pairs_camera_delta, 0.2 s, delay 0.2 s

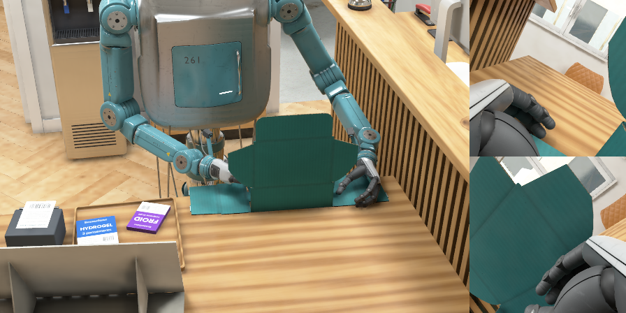R 69 42 1921, 100 3 6, 4 35 -93, 15, tips 20 34 124, 21 65 125, 5 65 125. L 311 106 1925, -71 61 -36, -65 -36 67, 50, tips 15 -14 125, 21 -79 125, 4 -79 126. Base. Camera 1913, -1 -85 -52

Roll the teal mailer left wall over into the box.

R: position x=-1 y=+6 z=+6 rotation rx=+0.6 ry=-1.4 rz=-0.8 grip=+5 thumb thumb_x=-5 thumb_y=-5 thumb_z=+0 index index_x=+0 index_y=+0 index_z=+0 middle middle_x=+0 middle_y=+0 middle_z=+0 | L: position x=-1 y=-5 z=+10 rotation rx=+0.0 ry=+0.1 rz=+0.0 grip=+1 thumb thumb_x=+0 thumb_y=+1 thumb_z=+0 index index_x=+0 index_y=+0 index_z=+0 middle middle_x=+0 middle_y=+0 middle_z=-1 | base forward=+0 left=+0 turn_left=+0.0
